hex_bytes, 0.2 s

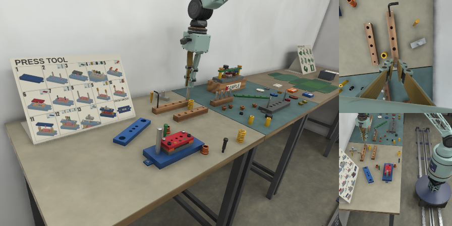R 137 319 1078, 0 100 0, -45 0 89, 14. Base. Camera 1292, 4 42 91, 99 -10 0

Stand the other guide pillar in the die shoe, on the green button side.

8137D16BD8037FF7E3F4F800800800
